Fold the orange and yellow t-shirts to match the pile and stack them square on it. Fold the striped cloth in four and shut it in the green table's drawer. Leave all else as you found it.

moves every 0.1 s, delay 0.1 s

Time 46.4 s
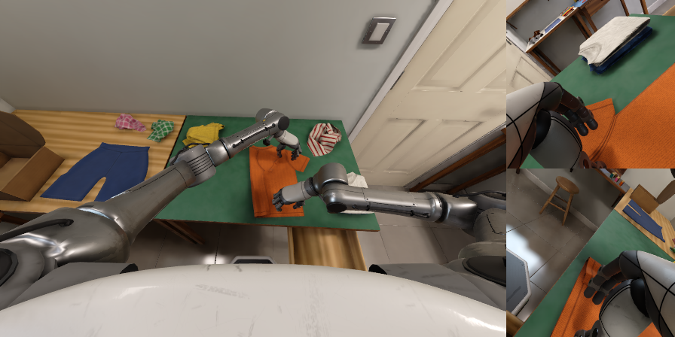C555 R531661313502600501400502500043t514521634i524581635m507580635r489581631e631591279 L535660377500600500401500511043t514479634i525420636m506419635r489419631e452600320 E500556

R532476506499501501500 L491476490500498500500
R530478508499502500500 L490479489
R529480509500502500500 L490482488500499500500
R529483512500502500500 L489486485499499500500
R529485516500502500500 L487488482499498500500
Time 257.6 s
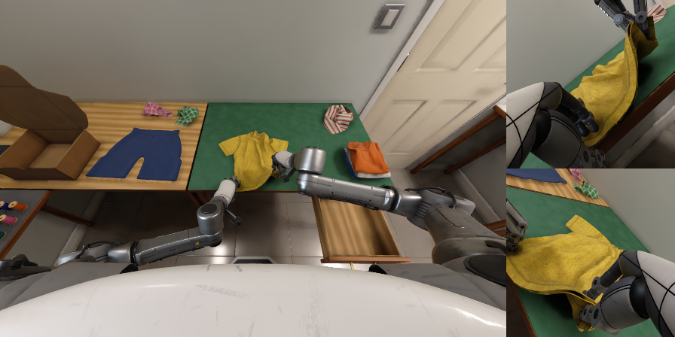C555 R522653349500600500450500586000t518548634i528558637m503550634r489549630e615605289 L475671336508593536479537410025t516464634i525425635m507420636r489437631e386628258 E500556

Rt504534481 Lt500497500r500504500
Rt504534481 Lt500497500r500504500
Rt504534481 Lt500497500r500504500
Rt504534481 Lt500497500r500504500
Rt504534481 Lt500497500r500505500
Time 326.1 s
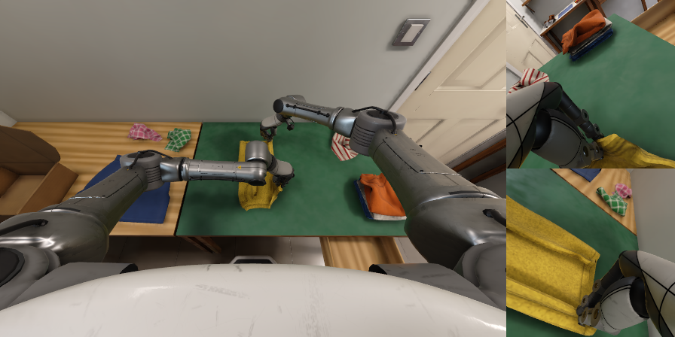C555 R515661406511599505402510518000t517544635i525550634m509555636r489552632e574577330 L525661339501600501401501486000t517460635i526445636m502447636r489450630e415602317 E500556

R490500497501501494500t506541478 L487500500501500491500t505461480
R489500497501501494500t506541478 L487500499501500491500t505461480
R490501497501500494500t506541478 L485501499501500491500t505461480
R490500498502500494500t506541478 L486501498501500490500t505461480
R490501498502501494500t506541478 L486501498501500490500t505461480
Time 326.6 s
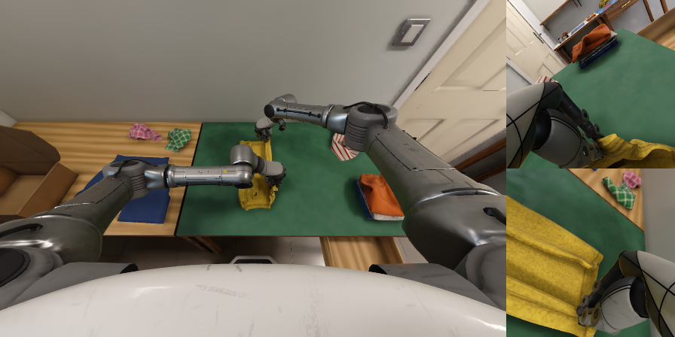C555 R510662406522597506404520520000t517544635i525550634m509555636r489552632e568574332 L519661339518598503403518487000t517460635i526445636m502447636r489450630e402605309 E500556

R490502498501501494500t506541478 L486502498501500490500t505461480
R491502498501501495500t506541478 L486503498501500490500t505461480
R492502498501500496500t506541478 L487504498501500491500t505461480
R493502498500500496500t506541478 L489504498501500492500t505461480
R493502498500500497500t506541478 L491504498501500493500t505461480
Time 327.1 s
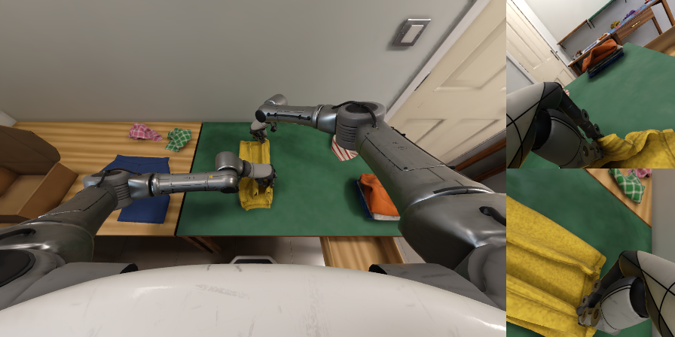C555 R506664406530595507406528521000t517544635i525550634m509555636r489552632e561574333 L513662339534594504407534487000t517459634i526445636m502447636r489450630e393606303 E500556

R494502498500501497500t506541478 L492504499501500494500t505461480
R496502498t506541478 L493503499501500495500t505461480
Rt506541478 Lt505461480
Rt506541478 L500500498500500499500t505461480
Rt506541478 Lt505461480
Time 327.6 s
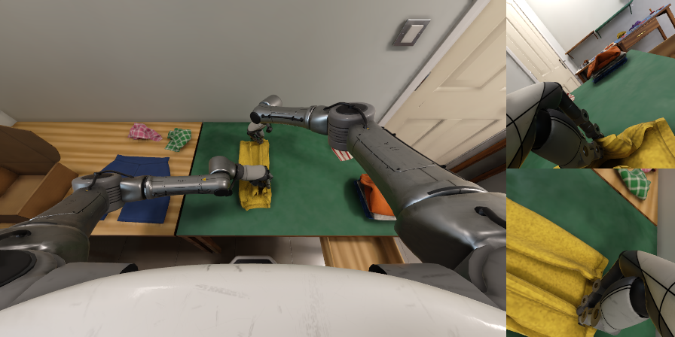C555 R504665406533594506407531522000t517544635i525550634m509555636r489552632e558574333 L510664339540591506409541488000t517459634i526444636m502447636r489450630e390606301 E500556

Rt506541478 Lt505461480
Rt506541478 Lt505461480
Rt506541478 Lt505462480
Rt506541478 Lt505462480
Rt506541478 Lt505461480
Rt506541478 Lt505462480
Rt506541478 Lt505462480
Rt506541478 L501499499t505462480
Rt506541478 Lt505462480i493524488
Rt504532484i497490495m497492495r500503500 Lt504470486i495518492m504508495r500495501
Rt500510494i500504500m499505498r500508500 Lt500490495i498501497m503496498r500484503
Rt498489499i500518501m499513499r500518500 Lt498509500i500490500m502486500r500483501
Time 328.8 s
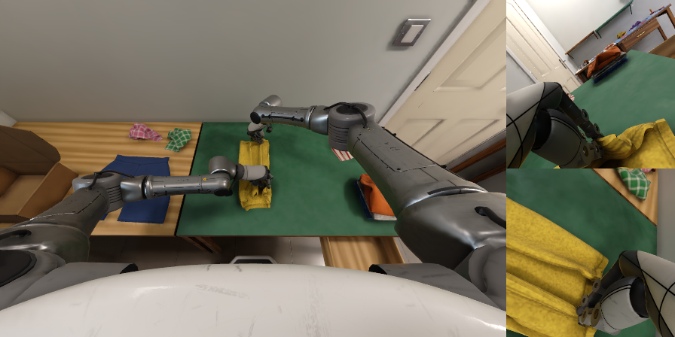C555 R504665406533594506407531522000t517544635i526550634m508556636r489552632e558574333 L510664339540591506409541488000t517459634i524443636m503446636r489449631e390606301 E500556

Rt497482500i499520501m499514499r500515500 Lt498514500i502489498m501483499r500482500
Rt497480501i500519500m499514500r500509499 Lt497515501i501485499m502484499r500491499
Rt499491501i499508500m499506501r500506500 Lt499508500i501491499m501493499
Rt500499500i499502500r500504500 Lt500501500i500497500m500499500r500499500
Ri499499500
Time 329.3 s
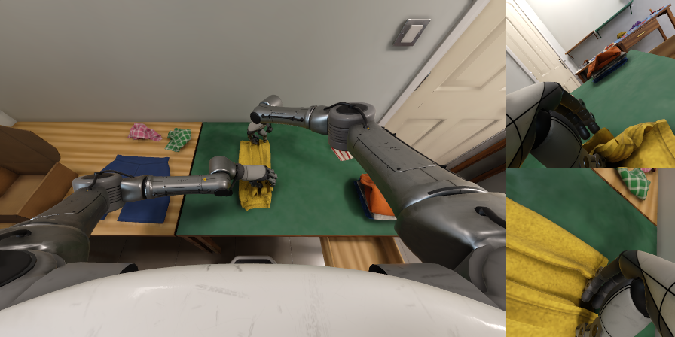C555 R504665406533594506407531522031t515527634i526574635m506574635r489571631e558574333 L510664339540591506409541488031t515473634i525426635m507425635r489427631e390606301 E500556

Lt500495500i500499500m500499500r500502500
Lt501491499i500501500m500500499
Lt501487497i499504499m500502499
Lt501491498r500501500
R497498498501500502500 L498498498500500503500t500497499i500502500r500502500
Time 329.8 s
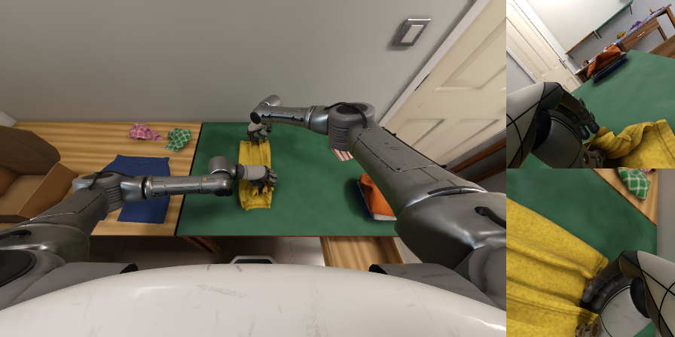C555 R504665406533594506407531522028t515529634i525573635m506573636r489573631e558574333 L510664339540591506409541488020t516463633i525428635m507427634r489429631e390606301 E500556

R493497498501500504500 L494497498499500506500t499502501i500499501m500500501
R490496498500501507500 L489495498499499509500t499504502
R488495497499502508500 L486493498499497510500t499504501r500501500
R488493496499503509500 L483491497498496510500m500501500r500502500
R490490495500504508500 L482489495498495510500
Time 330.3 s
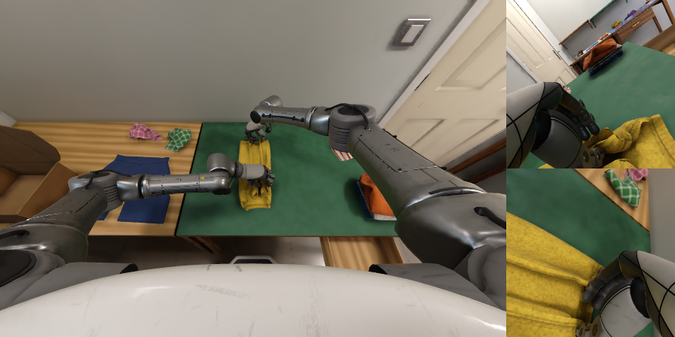C555 R500664405525597506405523523028t515529634i525573635m506573636r489573631e559575333 L506662339530595505406530485019t516463633i524429635m507428635r489431631e388604301 E500556

R496485493499505508500 L482487493498492509500t500501501
R502481490498506507500e521492501 L482485492498488508500t499506501i501500500r500495500
R508476488498506507500e529487500 L483483490498486507500t499507500i501499500m500499500r500494500
R511474485498506507500 L483481489498486506500t499505500
R513476483497507506500 L483483489498486505500
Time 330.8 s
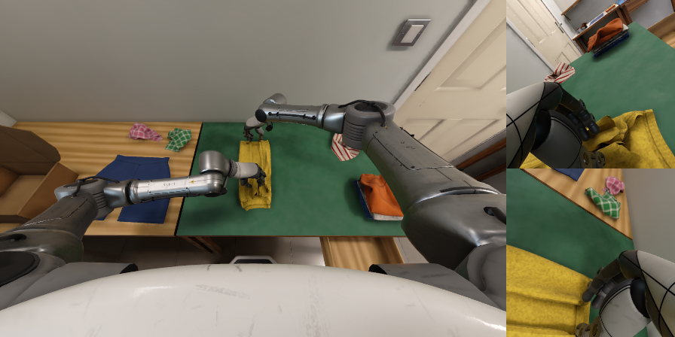C555 R498655401512599502406510532028t515529634i525573635m506573636r489573631e574570333 L495655335514599504407515466026t515470634i525428635m507428635r489428631e382607293 E500556

R513481482497507505500 L484487490498486505500
R513487481498507504500 L485491490499489504500
R514491480500506503500 L484493490499492503500
R515493479500506501500 L484495490499493502500
R516493477500506501500 L484495491499493501500
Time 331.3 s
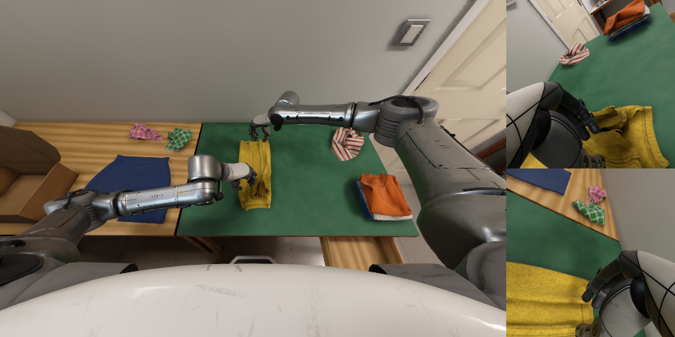C555 R504648394505600499409505542028t515529634i525573635m506573636r489573631e587567330 L486650331507600504414508449027t515471634i525428635m507428635r489427631e379609287 E500556

R517493477500506501500 L484496491499493501500
R518493476500506501500 L485496491499493502500
R518494475500506501500e526499486 L485496491499493502500
R519495475500507501500 L486496492499493501500
R521495475500506501500 L487497492499493501500
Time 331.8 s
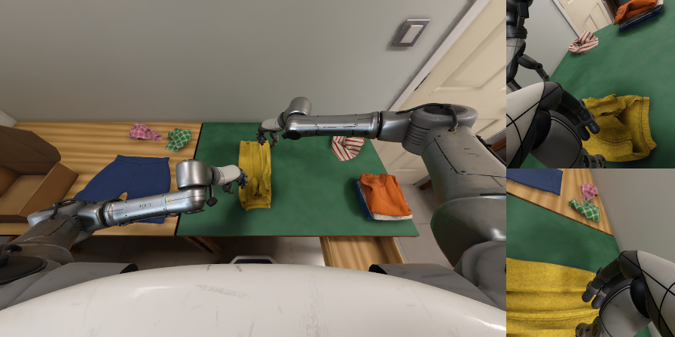C555 R512645382503600499414503552028t515529634i525573635m506573636r489573631e602567322 L478648327505600503421506439027t515471634i525428635m507428635r489427631e374609280 E500556

R521496474500506501500 L487497492499494502500
R522496474500506500500 L488497492499494502500
R522498474500506500500 L489497493500494501500
R521497475500505501500 L490498494500494501500
R521498475500505501500 L490499495499494501500
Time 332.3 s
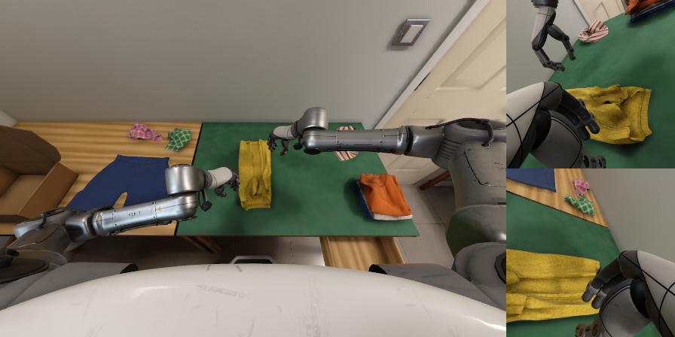C555 R523643370502600500421502561028t515529634i525573635m506573636r489573631e616569312 L471646324503600502429503430027t515471634i525428635m507428635r489427631e370609274 E500556

R521498475500505500500 L492499495499494501500
R520499476500505500500 L493499495499495501500
R519499478500504500500 L493499495500495502500
R518499479500504501500 L494499496500496501500
R517499481500503501500 L495499496499496501500
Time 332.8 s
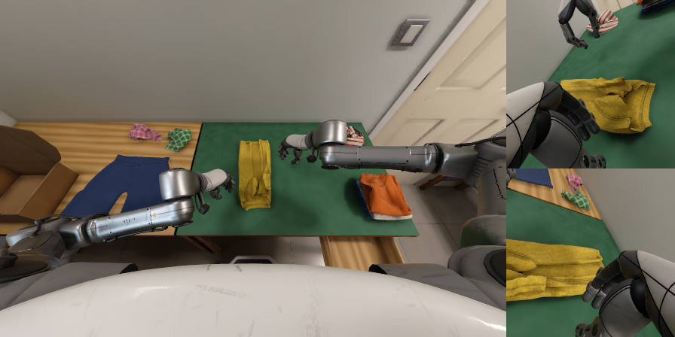C555 R534642358501600501427500568028t515529634i525573635m506573636r489573631e627571300 L467646322501600501436501423027t515471634i525428635m507428635r489427631e369610270 E500556

R515500482499503500500 L496499497499497501500
R510500488 L498499498500498501500
R504500495500501500500
L499500499
hold
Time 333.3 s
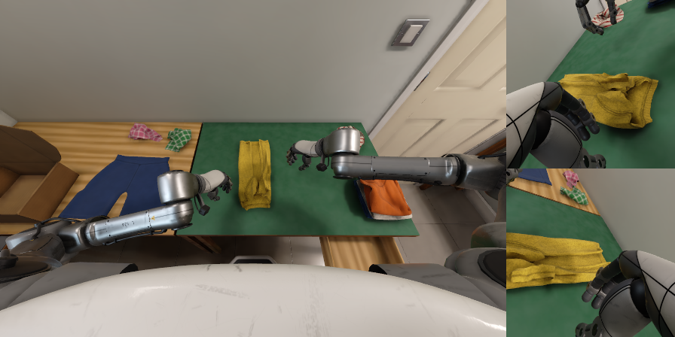C555 R540642352500600500430500571028t515529634i525573635m506573636r489573631e633570292 L465646321500600500440500420027t515471634i525428635m507428635r489427631e369611269 E500556

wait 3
R499499499
hold
hold
L500499499
hold
R499500497t499497500i500503500m500503500r500503500 L501499499500499499500t500503500i500497500m500497500r500497500
R496500493500501500500t499496500i500504500m500504500r500504500 L503500498500498499500t499504500i500495500m500495500r500496500
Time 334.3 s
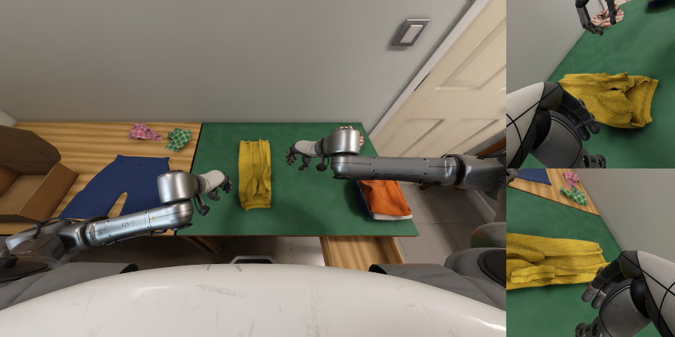C555 R540642352500600500430500571030t515528634i525574635m506574636r489574631e633571292 L465646321500600500440500420029t515472634i525427635m507427635r489426631e369611268 E500556

R494500488499503501500 L505501497499497499500
R493500484499504501500 L506502497499497499500
R492502482499505501500 L507502497499496499500
R490503481499505501500 L508503496500496499500
R490503481499505501500 L509503496500496499500
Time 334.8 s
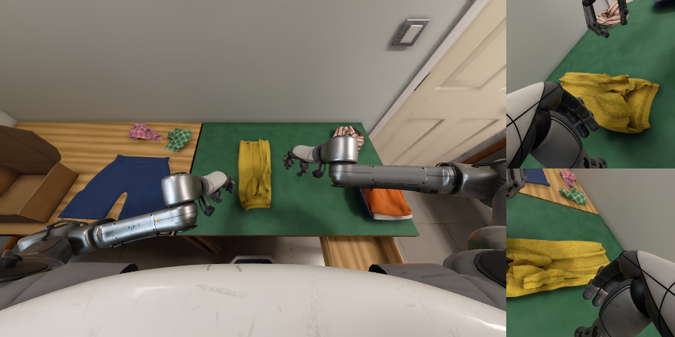C555 R536643345499600499434500575036t514525634i525577635m506577636r489577631e633575290 L468647320502600499444500417036t514475634i525423635m507423635r489423631e372614268 E500556

R488503481499505502500e496515496 L508504496499495498500
R487505481499506502500e495516497 L509504497499495498500
R486506480499506501500e493520497 L510505497499495498500
R486507480499506501500 L511505497499494498500
R485508480499506502500 L510506497499494498500
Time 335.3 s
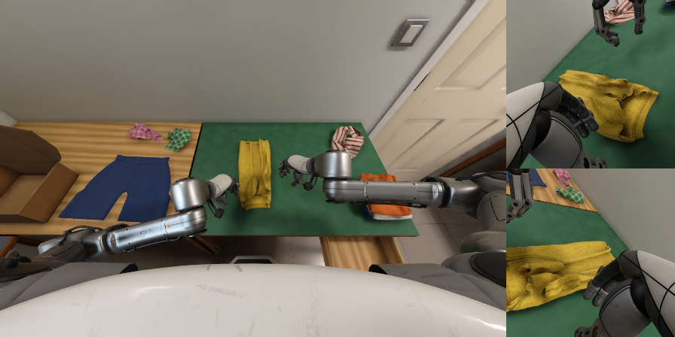C555 R530646336496600497442500581036t514525634i525577635m506577636r489577631e631583288 L473649319505600498452500413036t514475634i525423635m507423635r489423631e378620266 E500556

R484508481499506502500 L510506497499494498500
R484508483498507502500 L511507497499494499500
R483509484499507501500 L511507498500494499500
R481510484500507501500 L512507499500494499500
R479511484500507501500 L512507499500494499500
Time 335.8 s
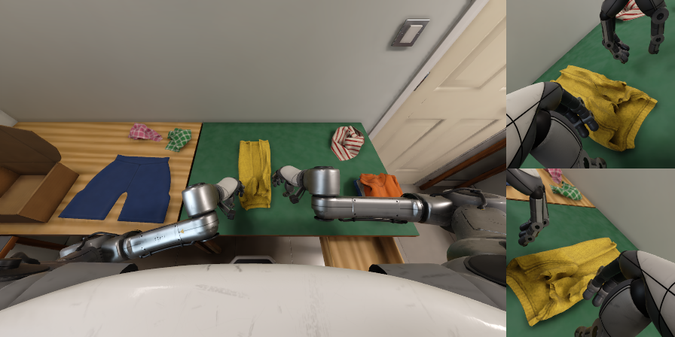C555 R522650327492600496452500588036t514525634i525577635m506577636r489577631e625597284 L479653318508600497461500408036t514475634i525423635m507423635r489423631e386627263 E500556

R478512485500507501500 L512508498501494499500
R478513487501506501500e477527497 L511509498501494499500e515509495
R481514489501506500500 L510509498501494499500e513508495
R485514491500506500500 L508510499501494499500
R491515494500505501500 L506511499500495499500
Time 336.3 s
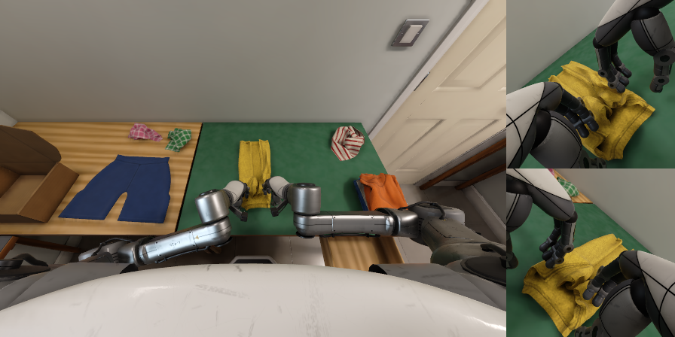C555 R512657321490600498463499593036t514525634i525577635m506577636r489577631e614611282 L485658318510599498472501404036t514475634i525423635m507423635r489423631e394632261 E500556

R495515497500504501500 L503512499500497499500
R498516499 L502514499500498500500
R498515499501501500500 L501515499
R499515499501501500500 L500516499501499500500
R499512498500501500500 L500513499
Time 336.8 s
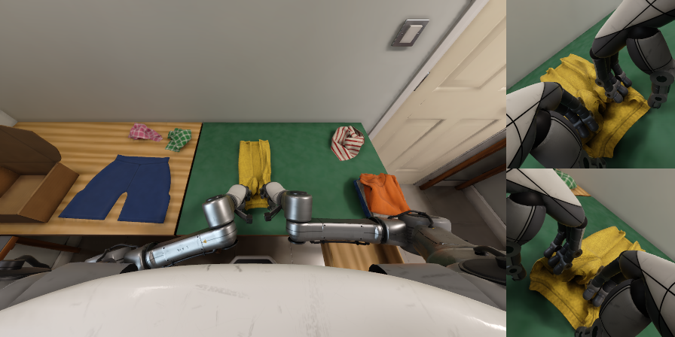C555 R509665320489599498467498595036t514525634i525577635m506577636r489577631e609618277 L486665318511599499476501403036t514475634i525423635m507423635r489423631e397635257 E500556

R500506499
hold
hold
Rm501500500
hold
hold
L499500499
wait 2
